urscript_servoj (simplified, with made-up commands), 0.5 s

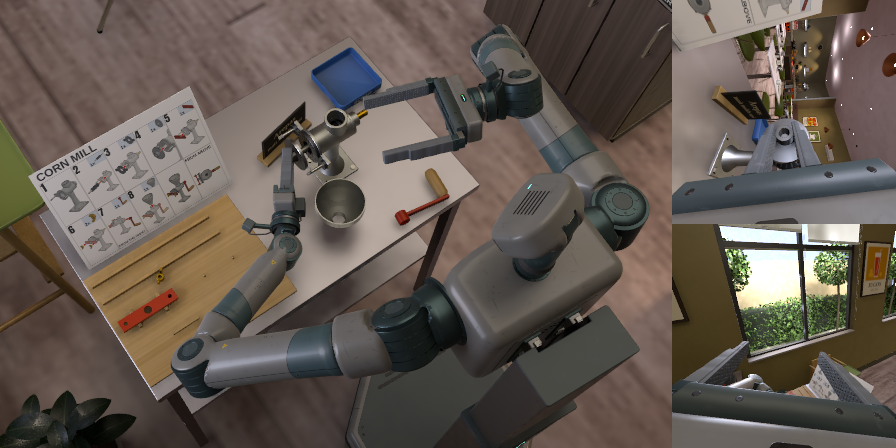R joints 84 6 -31 140 -118 81 66, 375 130 681, 28 96 -9, 92 -29 -27, 128. L joints 42 56 -78 117 -47 -32 19, 648 172 175, 86 -51 -10, 13 1 99, 29. Torso joints 838. Camera -206 607 1920, 34 -23 -91, -50 -86 4
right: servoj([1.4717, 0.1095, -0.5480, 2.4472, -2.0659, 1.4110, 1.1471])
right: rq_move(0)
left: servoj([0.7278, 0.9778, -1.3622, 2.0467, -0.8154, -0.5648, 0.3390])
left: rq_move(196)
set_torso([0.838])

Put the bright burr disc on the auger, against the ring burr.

left: servoj([0.7375, 0.9478, -1.3726, 2.0508, -0.7877, -0.5900, 0.3047])
left: rq_move(254)
